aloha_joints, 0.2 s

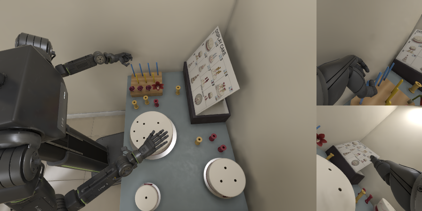R joints -21 24 -18 110 -13 -2 25, 433 -136 174, 65 24 -72, 65 32 69, 23, tips 47 87 62, 22 119 84, 4 126 90, -15 122 82, -33 103 71. L joints -35 21 28 109 54 -24 42, 378 425 186, 67 -47 -58, -58 -82 0, 13, tips 14 -21 91, 14 -58 92, 5 -36 62, -8 -34 56, -18 -33 50. Torso joints 856. Base. Camera 446 -340 953, 4 46 -89, 97 -23 -7
[-0.611, 0.362, 0.491, 1.909, 0.946, -0.418, 0.729, 0.16, 0.014, -0.021, 0.091, 0.014, -0.058, 0.092, 0.005, -0.036, 0.062, -0.008, -0.034, 0.056, -0.018, -0.033, 0.050, -0.359, 0.427, -0.308, 1.926, -0.224, -0.040, 0.444, 0.28, 0.047, 0.087, 0.062, 0.022, 0.119, 0.084, 0.004, 0.126, 0.090, -0.015, 0.122, 0.082, -0.033, 0.103, 0.071, 0.856, 0.000, 0.000, 0.000]

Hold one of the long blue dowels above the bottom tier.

[-0.610, 0.364, 0.491, 1.906, 0.948, -0.417, 0.728, 0.17, 0.014, -0.020, 0.090, 0.014, -0.057, 0.092, 0.005, -0.036, 0.063, -0.009, -0.034, 0.056, -0.017, -0.033, 0.050, -0.359, 0.427, -0.308, 1.927, -0.224, -0.041, 0.443, 0.28, 0.047, 0.087, 0.062, 0.022, 0.121, 0.081, 0.004, 0.129, 0.086, -0.015, 0.121, 0.082, -0.033, 0.103, 0.072, 0.856, 0.000, 0.000, 0.000]
